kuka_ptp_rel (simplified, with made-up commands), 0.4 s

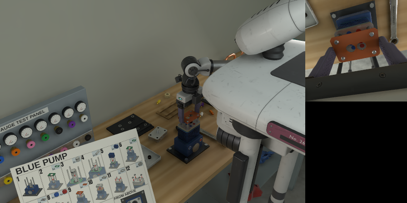R joints 89 101 -69 141 -67 94 -126, 514 -77 1006, 0 -1 -100, 1 -100 1, 85. Torso joints 626. Base. Camera -176 713 1751, 64 -55 -54, -67 -74 -3

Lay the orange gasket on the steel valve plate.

PTP_REL {A1 0.00, A2 -0.78, A3 -1.99, A4 0.83, A5 -1.98, A6 -0.84, A7 0.26}
GRIP(80.6)
